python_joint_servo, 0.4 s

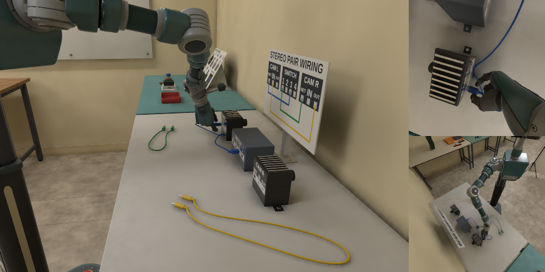R joints 80 28 -122 72 -119 38 42, 684 -148 61, 84 25 -49, -39 -36 -85, 3, tips 20 46 122, 21 88 125, 5 40 64, -10 38 59, -21 38 54. Torso joints 804. Base. Camera -256 -862 463, 72 59 -37, 64 -77 0
arm.servo_j([1.395, 0.487, -2.137, 1.254, -2.078, 0.671, 0.742])
arm.gripper.move(0.003)
arm.move_thumb(0.020, 0.046, 0.122)
arm.move_index(0.021, 0.088, 0.125)
arm.move_middle(0.005, 0.040, 0.064)
arm.move_ring(-0.010, 0.038, 0.059)
arm.move_little(-0.021, 0.038, 0.054)
torso.move(0.804)
base.move(0.000, 0.000, 0.000)

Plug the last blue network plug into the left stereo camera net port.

arm.servo_j([1.401, 0.309, -2.118, 1.036, -1.776, 0.998, 0.501])
arm.move_middle(0.005, 0.040, 0.065)
arm.move_ring(-0.010, 0.037, 0.059)
arm.move_little(-0.020, 0.037, 0.055)
torso.move(0.802)
